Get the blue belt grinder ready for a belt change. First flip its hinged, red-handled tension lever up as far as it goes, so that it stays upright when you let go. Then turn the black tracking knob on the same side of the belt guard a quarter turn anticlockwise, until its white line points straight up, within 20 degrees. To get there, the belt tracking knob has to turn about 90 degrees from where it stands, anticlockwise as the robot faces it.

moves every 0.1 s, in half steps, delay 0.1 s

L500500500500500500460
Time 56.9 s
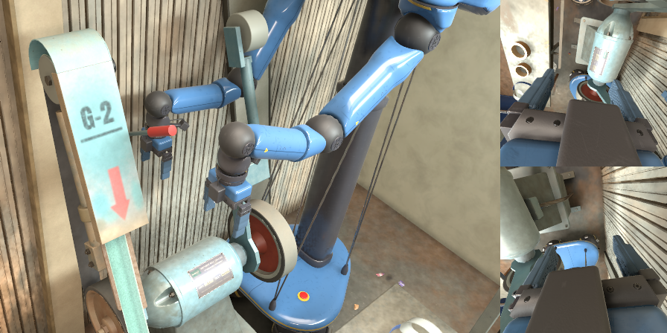C538 R468769571500600500432500573094e527714626 L521721473500600500432500573094e577686525

L498494507500498511500
L495486515497494525500
L494476524496492534500
L493468531497492537500
L490464534497492537500
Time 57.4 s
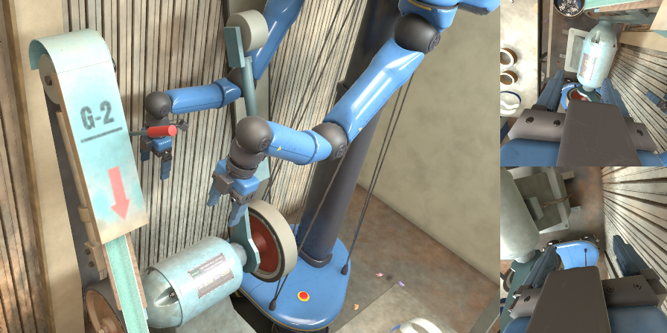C538 R468769571500600500432500573094e526714626 L519717477480598497430488570056e581693528

L487462533497492537500
L484462532497492537500
L484462530499492537500
L482462526499492537500
L481460524497492537500
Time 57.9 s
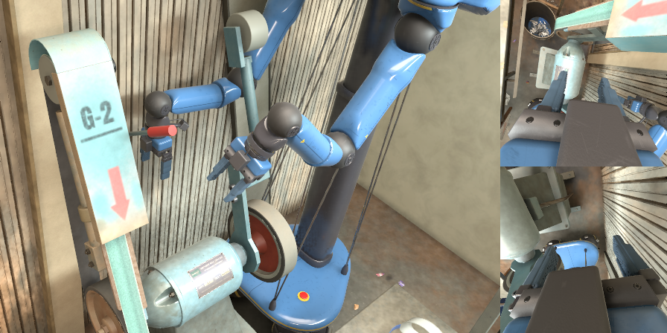C538 R468769571500600500432500573094e526714626 L515706486447584492433464565054e590704535

L481460522497492537500
L478458521497492537500
L476458520497492537500
L475460518497492537500
L473458514497492537500
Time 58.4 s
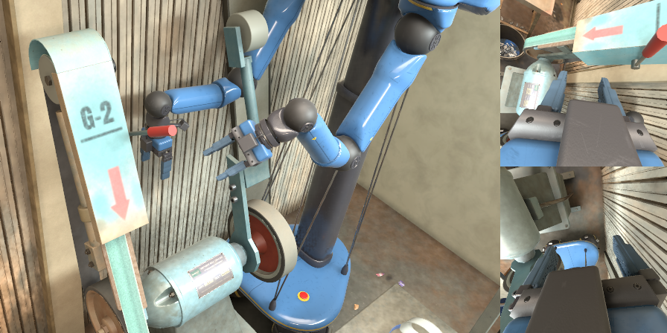C538 R468769571500600500432500573094e526714626 L509695492422560485445444561054e597711542

L473456513495490538500
L472458511495490538500
L472458511497492537500
L469456508497492537500
L468456506495492538500
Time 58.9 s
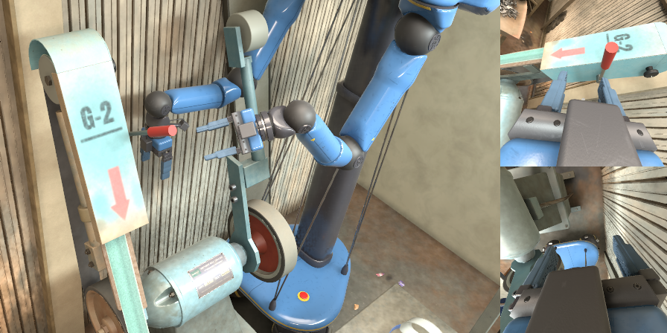C538 R468769571500600500432500573094e526714626 L501683495407528476463428559054e602716550

L472462504495492538500
L479470502497492537500
L489480500498494529500
hold
hold
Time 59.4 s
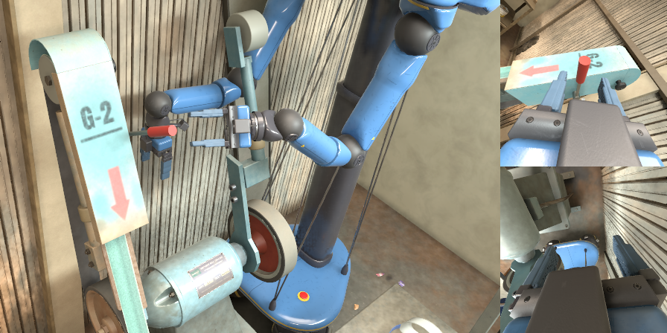C538 R468769571500600500432500573094e526714626 L495675495405499469482421559054e605718555

hold
L469502491
L440504482
L436504479
L446502482500500500460
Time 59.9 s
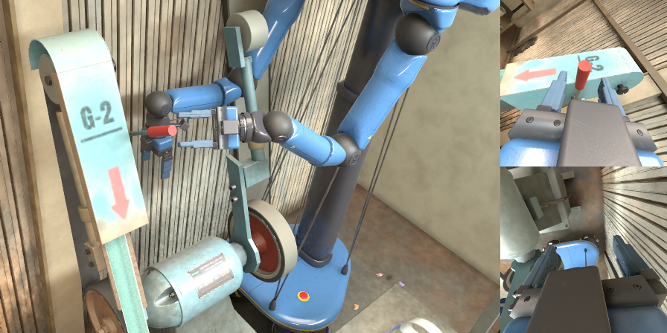C538 R468769571500600500432500573094e527714626 L487675493405498469482421559054e600716553

L463500488500500500460
L478498493500498500460
hold
L498496501499500498460
L492484507491500493467
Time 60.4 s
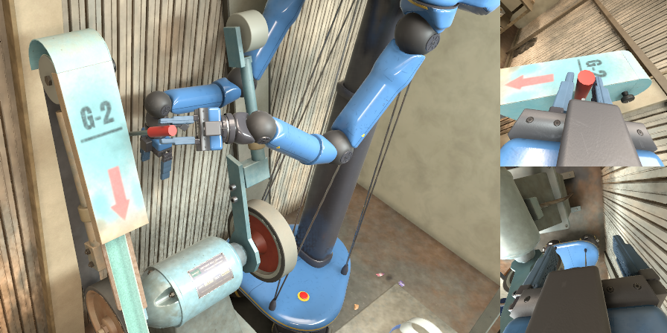C538 R468769571500600500432500573094e526714626 L480675490405498469482421559026e594713550

L484470515482500486500
L477460524474500478500
L471452530468500474500
L466452534468500472500
L463456538466500472500
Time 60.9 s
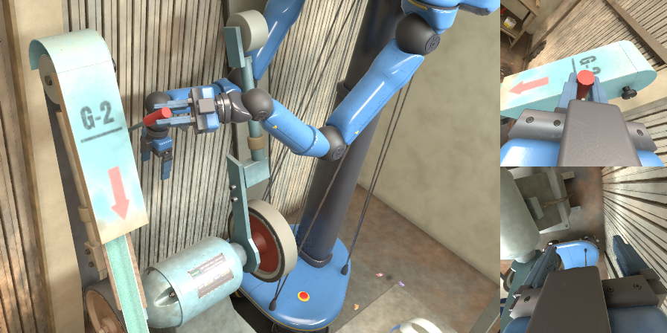C538 R468769571500600500432500573094e527714626 L475667496406509468470437571024e587709549

L463464538468502474500
L463470538471502475500
L462474540471502475500
L460478541471502475500
L458484542471502475500
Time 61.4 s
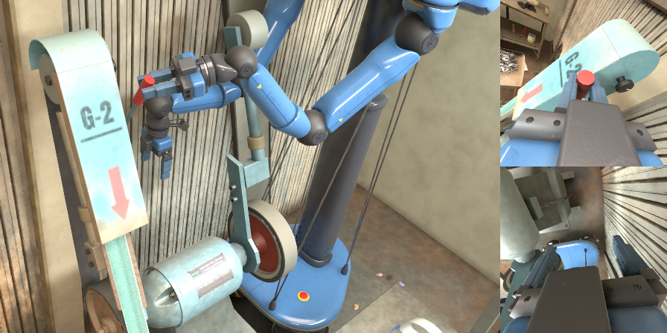C538 R468769571500600500432500573094e526714626 L465658506410524464457468585024e573699550

L458488542471502475500
L460492541471502475500
L464496540474502476500
L470500533478502481500
L479502523484502487511
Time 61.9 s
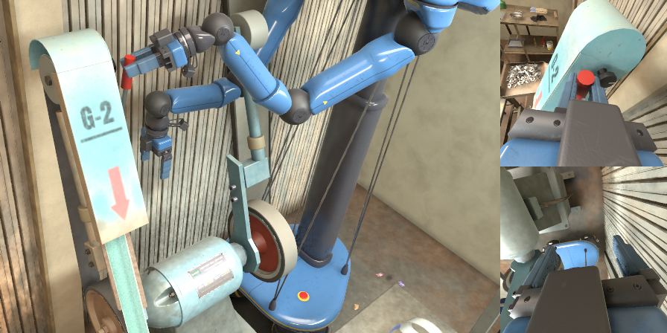C538 R468769572500600500432500573094e526714626 L454655518417535456454504589024e561689557

L494502507
R502498499 L498502501
hold
R499500503 L498500501
hold
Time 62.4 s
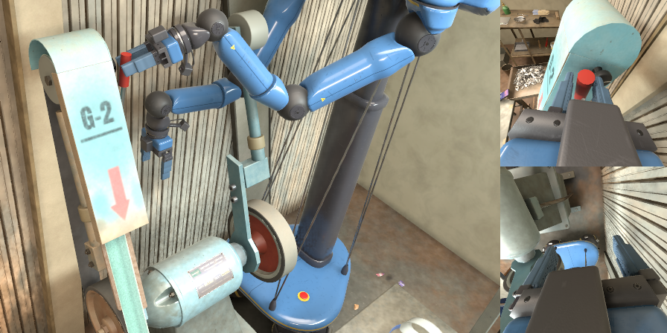C538 R468769571500600500432500573094e527714626 L452656520418536455455509589035e559687560

L502498499
hold
R500500500
hold
hold
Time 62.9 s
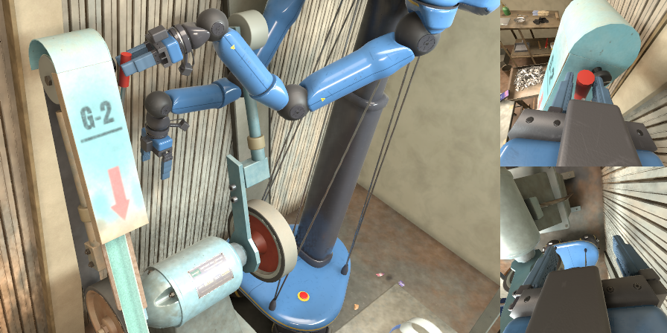C538 R468769571500600500432500573094e527714626 L452656520418536455455510589035e559687560

R500498500
hold
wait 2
L503498501
hold
hold
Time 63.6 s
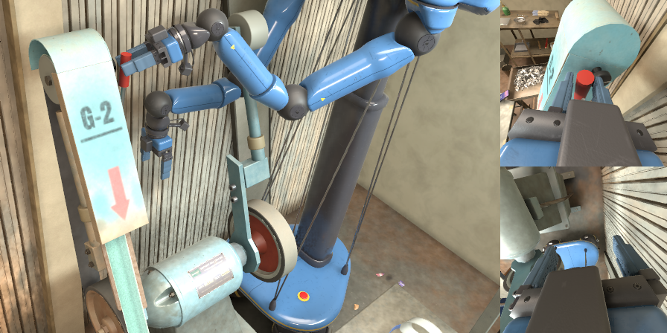C538 R468769571500600500432500573094e527714626 L452656520418536455455510589035e559687560

hold
L520488514500502504500
L540480525499506509465
L540486532499510515500
L530498533498514522500
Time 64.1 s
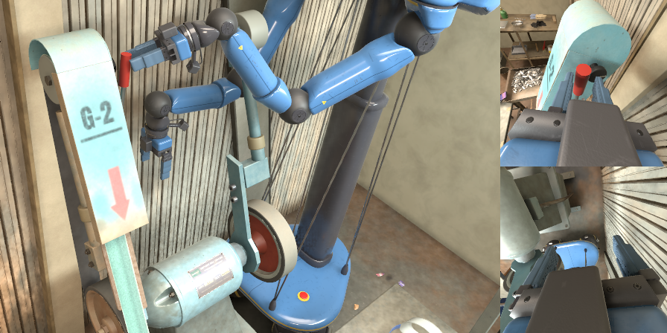C538 R468769571500600500432500573094e527714626 L457653524415531457458508590035e561690560

L512522536496516523500
L491544538496516523500
L468550534499516524500
L452542525499514524500
L438524511498514522500
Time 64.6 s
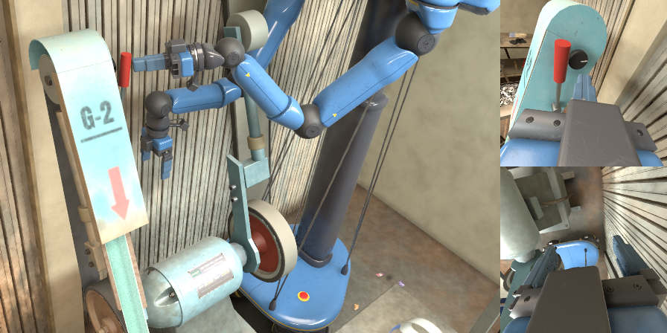C538 R468769571500600500432500573094e527714626 L456662533405510470470502595000e573703564

L432508501496514519500
L437498492497510514500
L450496487499506509500
L476496477
L499496468
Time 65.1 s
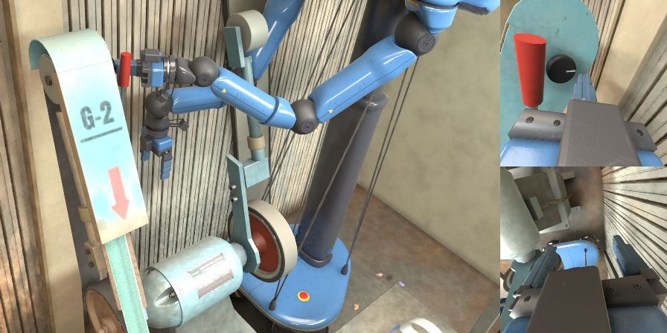C538 R468769571500600500432500573094e527714626 L439664532402497479479500598000e569699561

L507492474
L508488476
L507478478
R502500495 L507468478
L507456478
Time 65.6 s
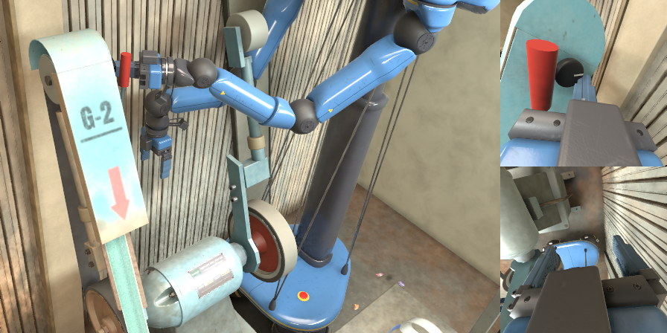C538 R468769572500600500432500573094e527714626 L440663530402499480480500598000e568698559

L507448478
R505498496 L508450476
L509460473
R503500492 L507474484
L505486496
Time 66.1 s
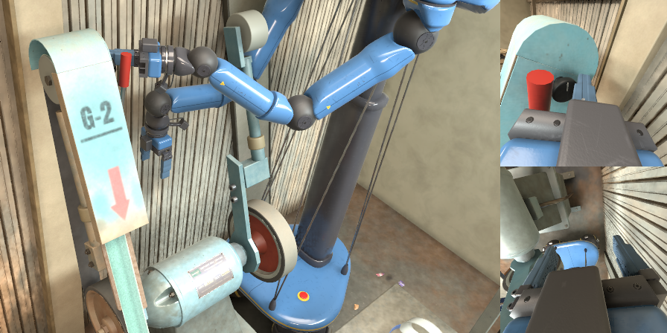C538 R468769572500600500432500573094e527714626 L439656530402498480480500598000e566695559

L503490507
L501492515
L502492512
L500498511
L497500508
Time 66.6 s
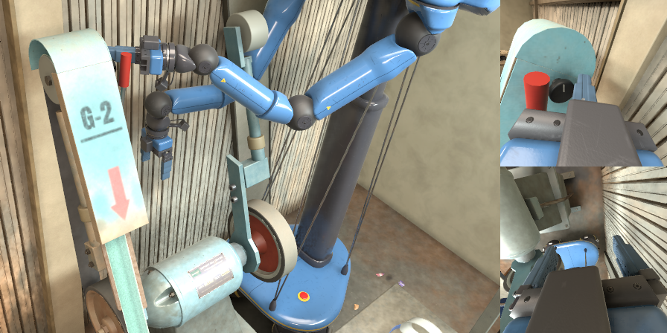C538 R468769571500600500432500573094e527714626 L440655532402497479479500598000e565695560

hold
L504500500
L533500502
L563502508500500500540
L587500516500500500540
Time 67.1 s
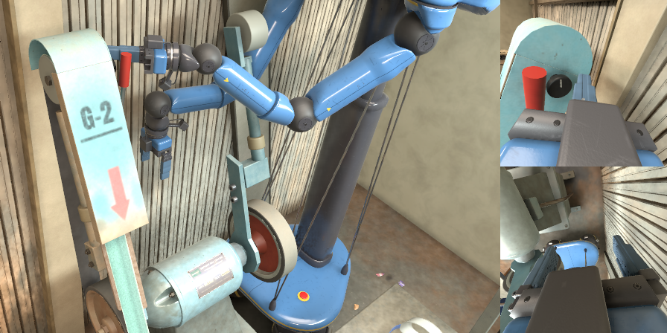C538 R468769571500600500432500573094e527714626 L443655534402497479479500598000e567697561

L601500523500500500540
L599502524498500501540
L590502521499500503540
L568502515501500502540
L544502509500500500540
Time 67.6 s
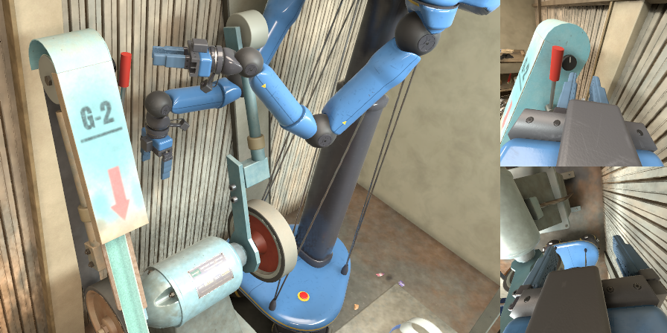C538 R468769571500600500432500573094e527714626 L469656539402496479479500598032e583710565

L521500505500500500540
L507500502500500500540
hold
hold
hold
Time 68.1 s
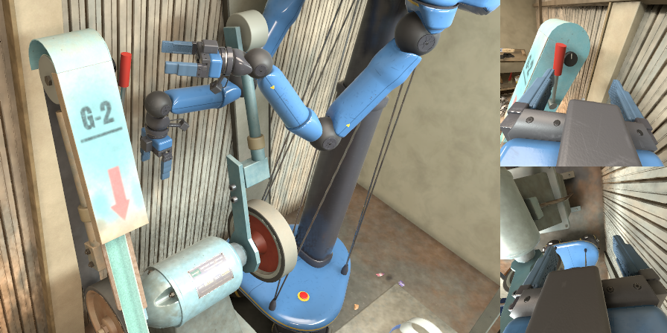C538 R468769571500600500432500573094e527714626 L473656540402496479479500598094e588713566

L500498500
hold
hold
hold
hold
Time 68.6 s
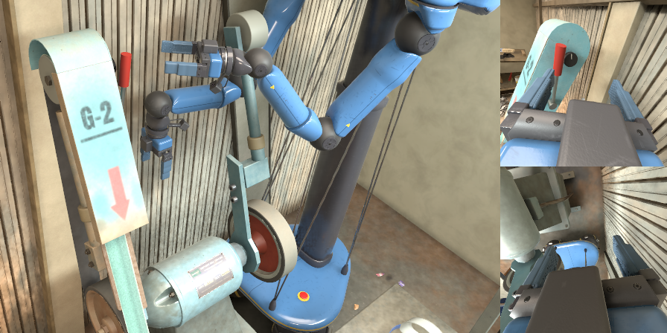C538 R468769571500600500432500573094e527714626 L473656540402496479479500598094e588713566

hold
hold
hold
hold
hold
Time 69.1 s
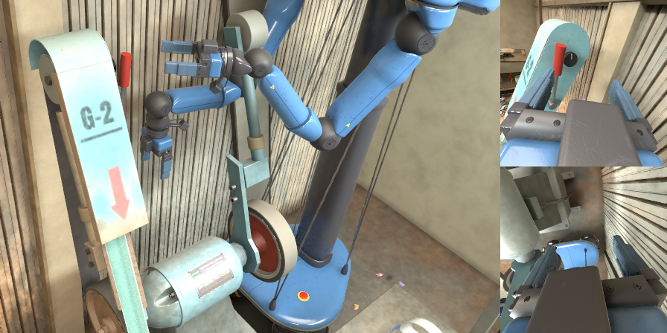C538 R468769571500600500432500573094e527714626 L473656540402496479479500598094e588713566

done
